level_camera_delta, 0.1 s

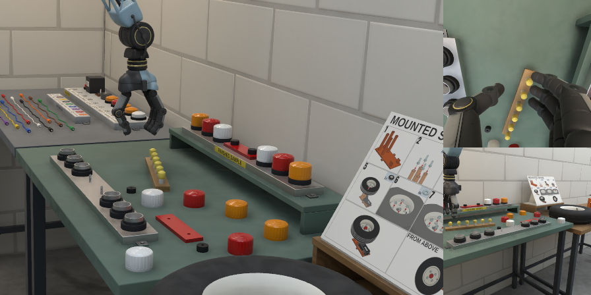R -228 479 2161, 5 100 2, 90 -5 43, 51, tips 0 -38 176, 30 36 178, 0 36 178, -30 36 178. Camera 1448, 1 24 97, 100 -5 0

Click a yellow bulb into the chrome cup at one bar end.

R532503507500500499501t500500500i500500500m500501500r500500500
